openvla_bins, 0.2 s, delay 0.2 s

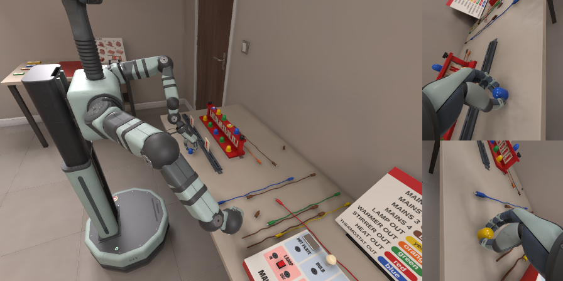R 74 321 736, -6 80 60, 44 -52 73, 22, tips 13 20 104, 20 55 106, 5 55 105, -8 34 56. L -114 50 1074, -6 80 60, -96 -22 19, 23, tips 13 -20 104, 20 -56 105, 5 -55 105, -8 -34 55. Base. Camera 714, 7 -80 -60

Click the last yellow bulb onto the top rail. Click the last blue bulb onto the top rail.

130 113 127 128 128 128 16 129 138 126 127 128 127 128 128 127 128 128 126 130 119 124 128 128 128 20 128 132 128 128 129 128 128 125 128 128 128 128 128 128 128
